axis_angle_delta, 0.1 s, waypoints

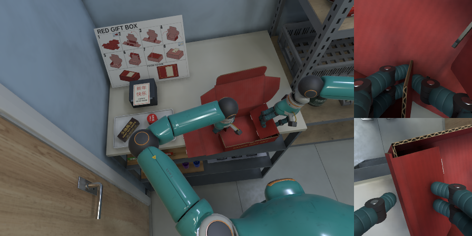R 440 -60 62, -4 32 -95, 9 94 32, 41, tips 0 -28 144, 12 28 146, -12 31 146. L 469 128 20, 17 -1 -99, -55 83 -10, 0, tips 0 5 143, 12 -9 146, -12 -9 146. Base. Camera 42 249 929, 48 7 -87, -8 -99 -12

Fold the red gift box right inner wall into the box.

right position: 1.1 0.2 -0.3; rotation: -0.18 -0.30 0.94 6.5; gripper: 4.3; thumb: 0.0 -0.2 0.1; index: 0.0 0.1 0.1; middle: 0.0 -0.1 0.0
left position: 0.0 0.2 -1.1; rotation: 0.53 0.66 -0.53 1.2; thumb: 0.0 -1.7 -1.0; index: 0.0 1.8 -0.8; middle: 0.0 1.7 -0.7
base: 0.0 0.0 0.0
